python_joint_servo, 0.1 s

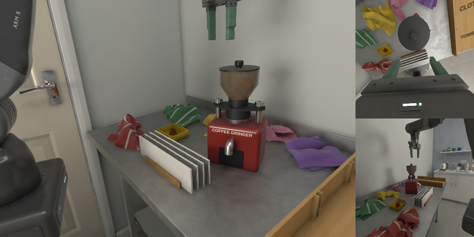R joints -4 35 51 0 94 4, 635 -21 390, 0 0 -100, 0 -100 0, 80. Torso joints 460. Base. Camera 306 -564 396, 31 88 -35, 93 -36 -7
arm.servo_j([-0.076, 0.614, 0.890, 0.000, 1.634, 0.076])
arm.gripper.move(0.080)
torso.move(0.460)
base.move(0.000, 0.000, 0.000)

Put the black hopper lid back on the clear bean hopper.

finish()
